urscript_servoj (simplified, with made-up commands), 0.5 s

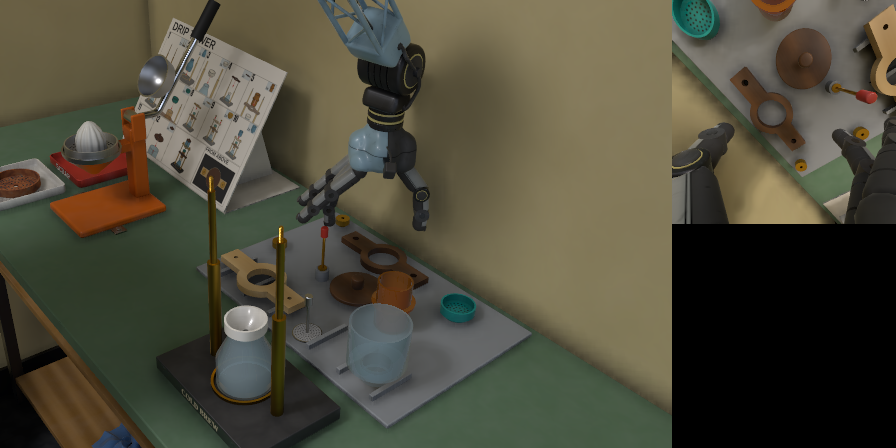R joints -9 79 23 65 -34 43 -128, 820 292 100, -1 0 -100, -98 21 1, 135, tips 0 -80 176, 30 125 157, 0 78 179, -30 124 157. Torso joints 795. Base. Camera 448 -808 771, 23 83 -51, 97 -23 6
servoj([-0.1498, 1.3764, 0.4047, 1.1341, -0.5937, 0.7550, -2.2336])
rq_move(29)
set_thumb([0.000, -0.080, 0.176])
set_index([0.030, 0.125, 0.157])
set_middle([0.000, 0.078, 0.179])
set_ring([-0.030, 0.124, 0.157])
set_torso([0.795])
set_base([0.000, 0.000, 0.0000])

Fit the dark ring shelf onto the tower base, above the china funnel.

servoj([-0.1544, 1.3934, 0.3952, 1.1311, -0.5993, 0.7281, -2.2240])
set_index([0.030, 0.125, 0.158])
set_ring([-0.030, 0.125, 0.157])
